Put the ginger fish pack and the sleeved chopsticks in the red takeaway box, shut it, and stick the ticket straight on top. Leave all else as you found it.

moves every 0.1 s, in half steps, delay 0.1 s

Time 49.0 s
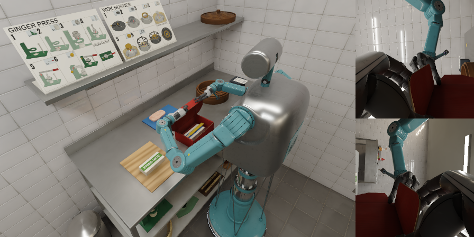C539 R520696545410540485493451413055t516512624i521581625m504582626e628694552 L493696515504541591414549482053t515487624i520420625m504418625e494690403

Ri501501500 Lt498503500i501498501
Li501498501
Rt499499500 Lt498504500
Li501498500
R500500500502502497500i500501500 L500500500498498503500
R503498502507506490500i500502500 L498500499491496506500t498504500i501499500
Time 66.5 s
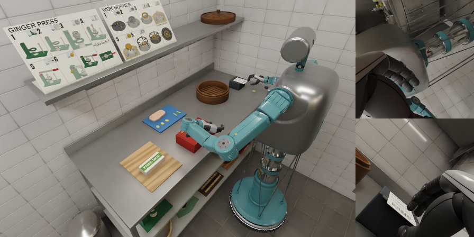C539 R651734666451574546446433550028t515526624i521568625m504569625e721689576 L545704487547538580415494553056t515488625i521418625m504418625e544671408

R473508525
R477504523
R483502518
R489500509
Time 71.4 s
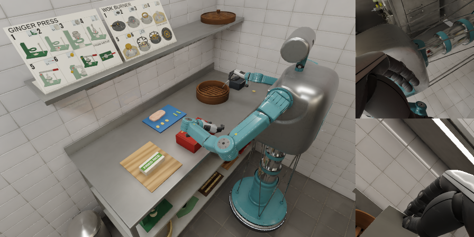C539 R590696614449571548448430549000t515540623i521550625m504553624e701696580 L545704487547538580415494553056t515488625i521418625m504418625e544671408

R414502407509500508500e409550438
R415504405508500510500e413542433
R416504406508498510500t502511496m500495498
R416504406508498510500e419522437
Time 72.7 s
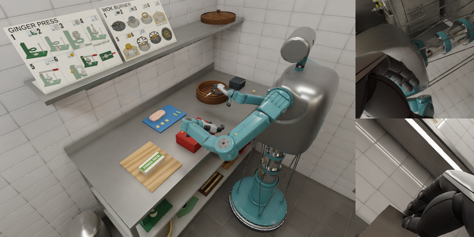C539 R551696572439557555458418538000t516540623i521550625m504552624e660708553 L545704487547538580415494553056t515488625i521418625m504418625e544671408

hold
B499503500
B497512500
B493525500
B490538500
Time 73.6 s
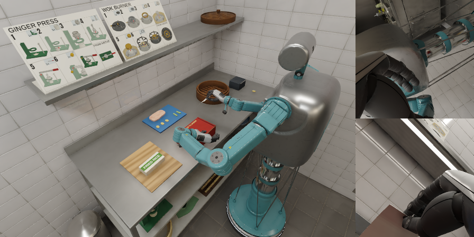C539 R539697550439557555458418538000t516540623i521550625m505552624e650708533 L533704464547538580415494553056t515488625i521418625m504418625e534671389

B486556499
B488549499
B490540500
B492529500
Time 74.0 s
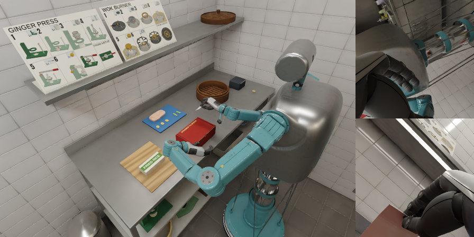C539 R528696527439557555458418538000t516540624i521550625m505552624e639708511 L522704442547538580415494553056t515488625i521418625m504418625e522671366

B495516500
hold
hold
hold
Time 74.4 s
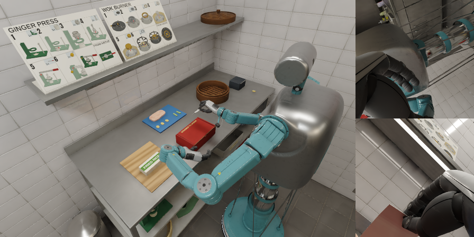C539 R526696522439557555458418538000t516540624i521550625m505552624e635708503 L519704436547538580415494553056t515488625i521418625m504418625e518671358

hold
hold
hold
hold
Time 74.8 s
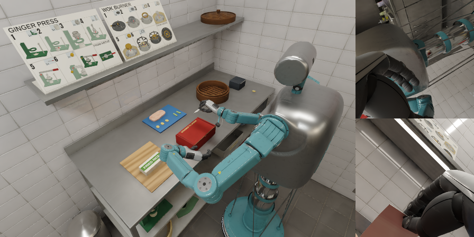C539 R526696522439557555458418538000t516540624i521550625m505552624e635708503 L520704437547538580415494553056t515488625i521418625m504418625e518671359

R497510491499500502500t502510497i498489496
R491522477496500502500 L499500502
R487540459494500505500 L494504513500494500500
R485554448493498507500 L487510533499488502500
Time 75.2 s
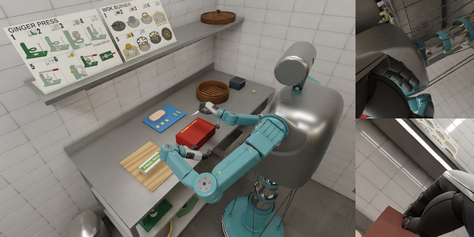C539 R525699519438557554459418540000t515539624i520549625m505551624e635709501 L519704437547538580415494552056t515488625i521418625m504418625e518671359

R486560447491498506500t503512496 L476516559498478503500
R487558455492498504500e490500483 L469522581498470503500
R496552471495500504500e491496506 L463526593495464504500
R502546487e498498511 L461526599495462504500
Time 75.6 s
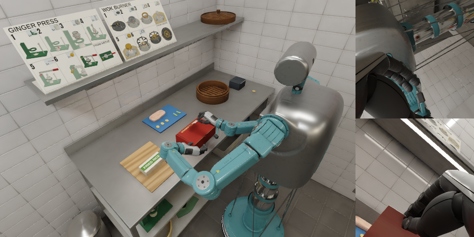C539 R522711509435557551462418544000t515539624i520549625m505551624e633709495 L514708451532540586408494538056t515489625i521418625m504418625e518675364

R508542491e506502502 L463526600497462505500
R512540489 L463528600497462505500
R515540486 L461528599497462505500
R516540487 L460528601497462505500
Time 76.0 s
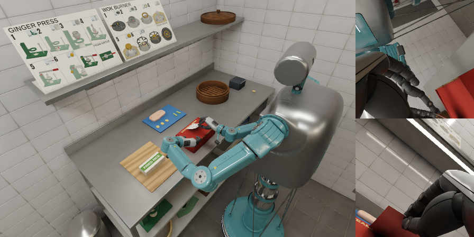C539 R524720507435557551463418544000t515539624i520549625m505551624e633710495 L505714472508544590401492512056t515489625i521418625m504418625e517681375

R515536489 L461528602495462507500
R512534489 L461526602495462507500
R508526491 L467528601497464505500
R506516495 L476532595497468505500
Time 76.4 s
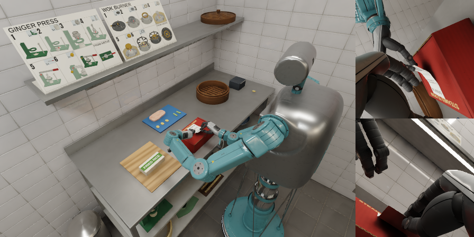C539 R526728504435557551463418544000t515539624i520549625m505551624e635711494 L496720493483546587402488487056t515489625i521418625m504418625e517685389

L498532577498478503500
R502502497 L520532555499488502500
L526532537
R501500498t502509497i500493497m500497499 L520530524
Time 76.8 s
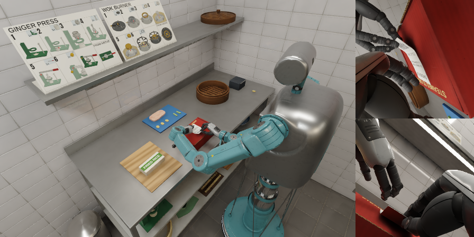C539 R527729504435557551463418544000t515539624i520549625m505551624e636711493 L496726508471547583404487474056t515489625i521418625m504418625e519687401

Rt501503499i500497499m500499499 L511528512
Rt500499500i500501500m500501500 L505524503
R500500500t500499500i500501500m500502500 L503518499
Rt500498500i500502500m500502500 L501516498
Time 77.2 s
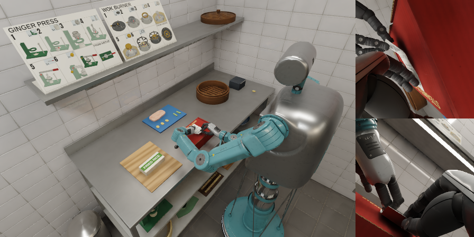C539 R527729503435557550463418544000t515537624i520549625m505551624e636711493 L498731510471546584404487474056t515489625i520418625m504418625e522689405

Rt500498500i500507502m500503500
Rt501495499i500511500m500506500
Rt500494499i500512499m500507501
Rt500494500i501509499 Li503498501
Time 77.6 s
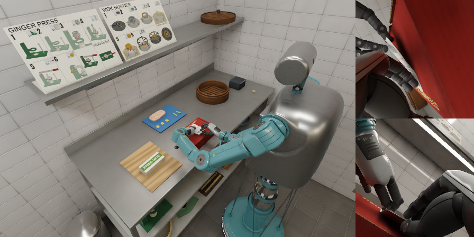C539 R527729504435557551463418544007t515533624i520554626m505556624e636711493 L499731510471546584404487474055t515489625i518419625m504418625e522690405

Rm499503501
Rt500497501i501502501m499502501 Li504497501
hold
R502500497
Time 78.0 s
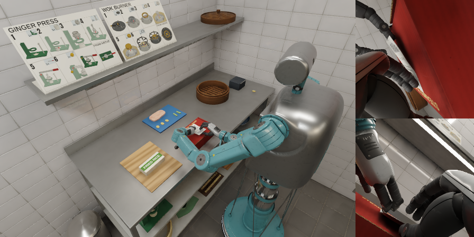C539 R527729504435557551463418544018t515528624i521562625m504561625e636711493 L499731510471546584404488474055t515489625i519419625m504418625e522690405

R506500495t501500500 Li505496500
R512498489t500502500
R519498484t500504500 Li505496500
R520492485500500493500t500504500 Li506496501
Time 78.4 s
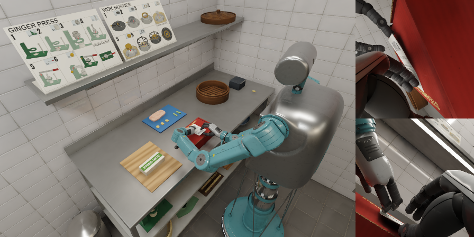C539 R529729502435557550463418544018t515529625i521561625m504561625e637711493 L498731510471546584404488474056t515489625i520419625m504418625e522690405

R518484491500500483500
R513482499499500477500 Li506496501
R507486505499502480500
R501490506499500487500 Li506495500
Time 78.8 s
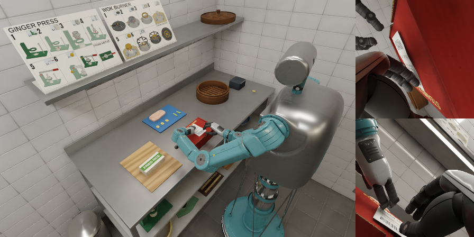C539 R533726500442565550453424545015t515532625i521561625m504561625e641712491 L498731510471546584404488474056t515489625i521419626m504418625e522689405

R499496502499500494500
hold
R499500502 Li505495500
hold
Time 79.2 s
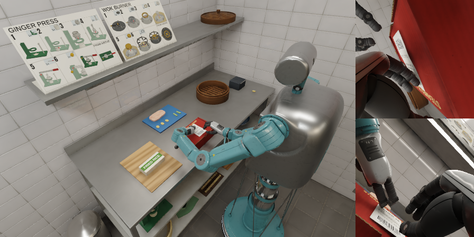C539 R533725500445567550450426545014t515532625i521561625m504561625e641712491 L498731510471546584404488473056t515489625i521419625m504418625e522689405

R497500505
R485500514498500499500
R469500527495500497500 Li505494501
R444500549493500493500e451482522
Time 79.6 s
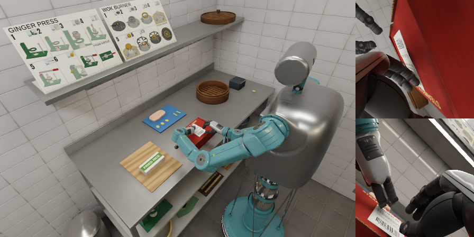C539 R532725502445568550450426546014t515532625i521561625m504561625e640712491 L498731510471546584404488473056t515489625i521418625m504418625e522689405

R425500567491502489500e427466547
R415502575489502488500e413450567
R419506573488500489500e415442568
R441518554493500493500e437452549
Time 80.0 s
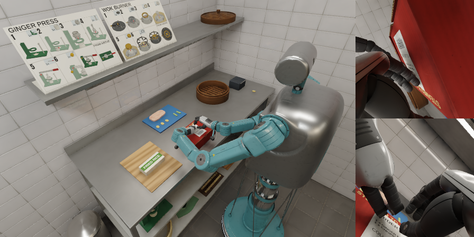C539 R517726515451574546446433551014t515532625i521561625m504561625e627706500 L498731510471546584404488473056t515489625i521418626m504418625e522689405

R466528532e462468527 Li504494500
R495528507e487486515
R517518485e507498515
R532512471e520510509
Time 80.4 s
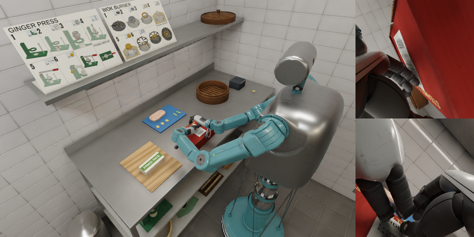C539 R511730520453576544444435552012t516534624i521561625m504561625e617698507 L498731510471546584404488473056t515489625i521418626m504418625e522689405

R539510464e529518500 Li505494499
R543508462t499496501e532520495
R544506460t499494501e533520494
R544506460t499492501e530520492
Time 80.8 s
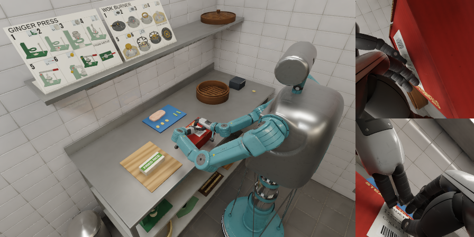C539 R519731513452576544444435552009t516537623i521561625m504561625e623701508 L498731511471546584404488473056t515489625i521418625m504418625e522689405

R540508462
R531506473t499491502 Li505494501
R521504480 L499514497
R512492489t499491502 L499504497
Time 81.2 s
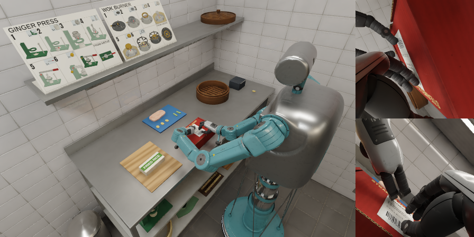C539 R527731506452576544444435552012t515535623i521561625m504561625e628704506 L498731510471546584404488473056t515489625i521418625m504418625e522689405

R507478497t499488502i500503500m500504500 L501490496t500503500i505491501m500497500
R513452506t499483501i500509500m500509500 L500464490t500509500i504485500m500491500
R525432517t500487499i500514500m500514500e515494532 L494440477t500509500i503485499m500491500
R545430533t501489499i500516500m500516500e533492547 L481432450i497497499
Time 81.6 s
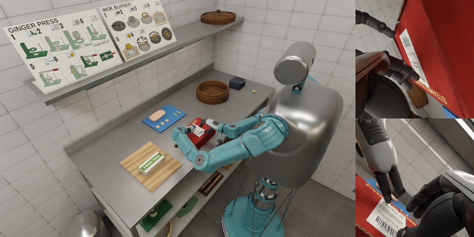C539 R529724506453577544444436552033t514520625i521567625m504567625e630705507 L498726509471547583404487474071t515494625i526405626m504412625e521688403

R561438549t501491499i500514500m500514500e549492556 L470438424i495505500
R568446556m500509500e561490556 L466442411
R566452555t500497500e559488552 L467448414
R551462542e545488541 L473460433
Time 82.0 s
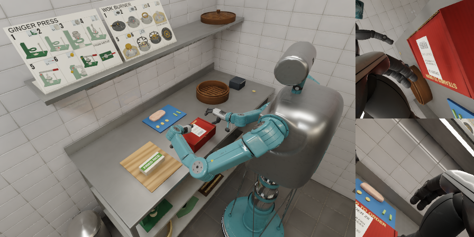C539 R542711516453577544444436552059t515510624i521583626m504584625e639703518 L492713493470547583405486474076t515498625i521407625m504408625e516683389

R534476528e528490526 L481474453i500501500
R516488516 L490486476
hold
hold
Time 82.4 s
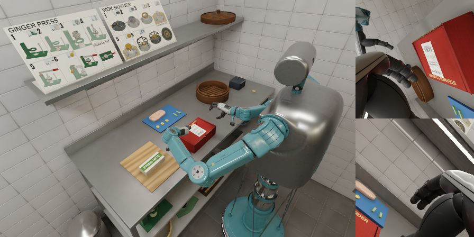C539 R548707521453576544444436552060t515509624i521584625m504584625e647701525 L489708485471547583404486474075t515498625i521408625m504408625e514679380

hold
hold
hold
hold
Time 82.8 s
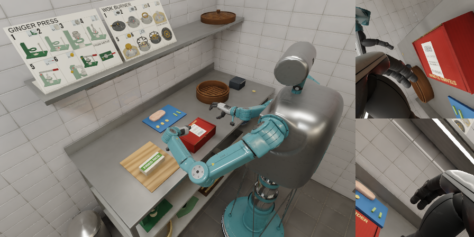C539 R548707521453576544444436552060t515509624i521584625m504584625e647701525 L489708485471547583404487474075t515498625i521408625m504408625e514679380

hold
hold
hold
hold
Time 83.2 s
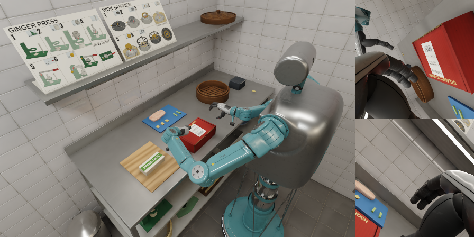C539 R548707521453576544444436552060t515509624i521584625m504584625e647701525 L489708485471547583404486474075t515498625i521408625m504408625e514679380

done
